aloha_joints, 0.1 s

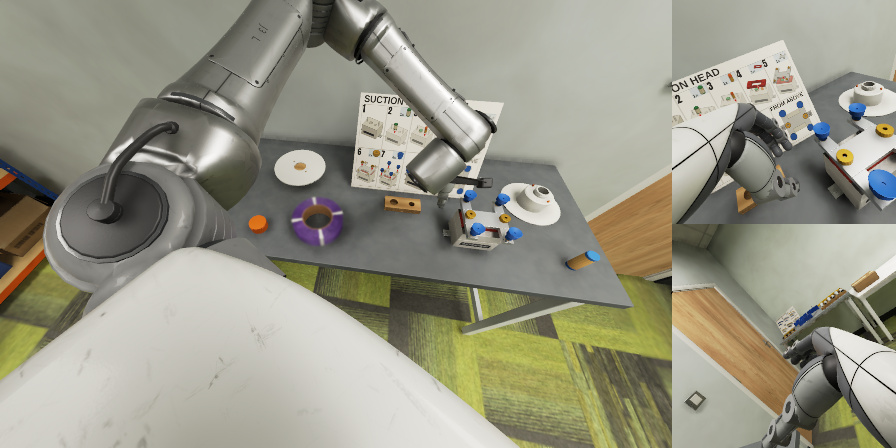R joints 164 91 113 140 -61 -89 -116, 378 -479 326, 94 30 -17, 31 -95 6, 104, tips 9 -10 133, 25 112 135, 7 113 135, -11 113 131. L joints 99 45 -103 115 -135 66 -46, 599 59 157, 17 -28 -94, -93 -35 -7, 39, tips 14 -23 134, 26 -78 135, 7 -78 136, -11 -43 71. Torso joints 784. Base. Head 38 57. Camera 110 41 620, 43 34 -84, 62 -79 0
[1.725, 0.786, -1.794, 1.999, -2.352, 1.159, -0.801, 0.37, 0.014, -0.023, 0.134, 0.026, -0.078, 0.135, 0.007, -0.078, 0.136, -0.011, -0.043, 0.071, 2.868, 1.583, 1.971, 2.441, -1.064, -1.549, -2.021, 1.00, 0.009, -0.010, 0.133, 0.025, 0.112, 0.135, 0.007, 0.113, 0.135, -0.011, 0.113, 0.131, 0.784, 0.000, 0.000, 0.000, 0.664, 0.987]

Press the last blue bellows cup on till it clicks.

[1.694, 0.837, -1.805, 2.010, -2.332, 1.208, -0.724, 0.37, 0.014, -0.023, 0.134, 0.026, -0.078, 0.135, 0.007, -0.078, 0.136, -0.011, -0.043, 0.072, 2.868, 1.586, 1.972, 2.440, -1.063, -1.549, -2.023, 1.00, 0.009, -0.010, 0.133, 0.025, 0.112, 0.135, 0.007, 0.113, 0.135, -0.011, 0.113, 0.131, 0.785, 0.000, 0.000, 0.000, 0.662, 0.987]
